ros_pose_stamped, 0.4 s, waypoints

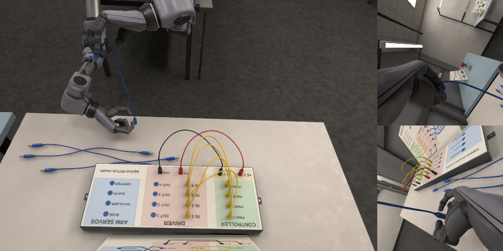R 643 12 77, -39 91 -15, 84 28 -47, 10, tips 15 28 108, 22 64 109, 5 43 70, -11 40 63, -27 38 57. L 710 -19 430, 52 -52 -68, 16 84 -53, 4, tips 15 -37 124, 21 -58 126, 5 -56 125, -11 -51 122, -29 -52 109. Base. Camera 1253 194 839, -61 3 -79, -1 100 4
right_pose: {position: {x: 0.6426, y: 0.0119, z: 0.0765}, orientation: {x: -0.561, y: -0.512, z: -0.215, w: 0.614}}
right_gripper: {position: 0.0102}
right_thumb: {thumb_x: 0.0151, thumb_y: 0.0283, thumb_z: 0.1081}
right_index: {index_x: 0.0224, index_y: 0.0641, index_z: 0.1095}
right_middle: {middle_x: 0.0050, middle_y: 0.0429, middle_z: 0.0704}
right_ring: {ring_x: -0.0114, ring_y: 0.0400, ring_z: 0.0630}
right_little: {little_x: -0.0271, little_y: 0.0378, little_z: 0.0567}
left_pose: {position: {x: 0.7100, y: -0.0191, z: 0.4297}, orientation: {x: -0.001, y: 0.916, z: -0.287, w: 0.282}}
left_gripper: {position: 0.0044}
left_thumb: {thumb_x: 0.0150, thumb_y: -0.0374, thumb_z: 0.1241}
left_index: {index_x: 0.0214, index_y: -0.0580, index_z: 0.1260}
left_middle: {middle_x: 0.0050, middle_y: -0.0557, middle_z: 0.1249}
left_ring: {ring_x: -0.0111, ring_y: -0.0505, ring_z: 0.1219}
left_little: {little_x: -0.0292, little_y: -0.0524, little_z: 0.1094}
base: {forward: 0.0000, left: 0.0000, turn_left: 0.000}

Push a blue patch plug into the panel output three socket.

right_pose: {position: {x: 0.6512, y: -0.0098, z: 0.0800}, orientation: {x: -0.561, y: -0.512, z: -0.215, w: 0.614}}
right_gripper: {position: 0.0104}
right_thumb: {thumb_x: 0.0151, thumb_y: 0.0289, thumb_z: 0.1079}
right_index: {index_x: 0.0218, index_y: 0.0643, index_z: 0.1094}
right_middle: {middle_x: 0.0050, middle_y: 0.0432, middle_z: 0.0739}
right_ring: {ring_x: -0.0114, ring_y: 0.0400, ring_z: 0.0660}
right_little: {little_x: -0.0274, little_y: 0.0379, little_z: 0.0583}
left_pose: {position: {x: 0.7099, y: -0.0189, z: 0.4286}, orientation: {x: -0.001, y: 0.916, z: -0.287, w: 0.281}}
left_gripper: {position: 0.0000}
left_thumb: {thumb_x: 0.0179, thumb_y: -0.0526, thumb_z: 0.1187}
left_index: {index_x: 0.0204, index_y: -0.0436, index_z: 0.1203}
left_middle: {middle_x: 0.0050, middle_y: -0.0520, middle_z: 0.1231}
left_ring: {ring_x: -0.0111, ring_y: -0.0505, ring_z: 0.1220}
left_little: {little_x: -0.0293, little_y: -0.0529, little_z: 0.1094}
